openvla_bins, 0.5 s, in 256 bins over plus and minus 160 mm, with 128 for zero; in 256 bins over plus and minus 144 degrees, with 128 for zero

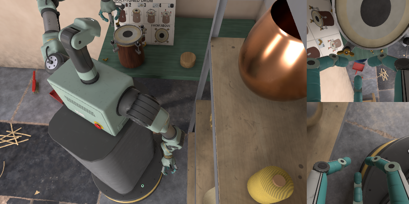R 108 479 1473, 7 83 55, -94 -12 31, 36, tips 0 -26 146, 22 13 147, -22 13 147. L -248 -482 1278, 5 53 85, 23 82 -52, 44, tips 0 30 133, 26 -15 132, -26 -15 133. Base. Camera 1839, -4 -53 -85

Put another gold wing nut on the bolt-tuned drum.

128 128 128 128 128 128 64 128 128 128 128 128 128 128 128 128 78 191 160 126 105 91 79 128 128 128 128 128 128 128 128 128 128 128 128
